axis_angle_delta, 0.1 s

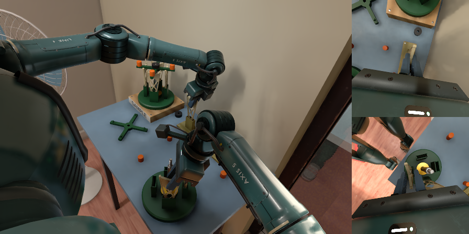R 332 -28 950, -29 24 -92, 65 76 0, 20. L 610 194 940, 1 35 -94, 100 -3 0, 5. Base. Camera 120 -270 1430, 51 58 -64, 77 -63 4

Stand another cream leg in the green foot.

right position: 0.6 -0.2 3.7; rotation: 0.03 -0.19 -0.98 2.5; gripper: 2.6
left position: -0.1 0.1 3.8; rotation: 0.00 0.00 -1.00 1.0; gripper: 0.0
base: 0.0 0.0 0.0
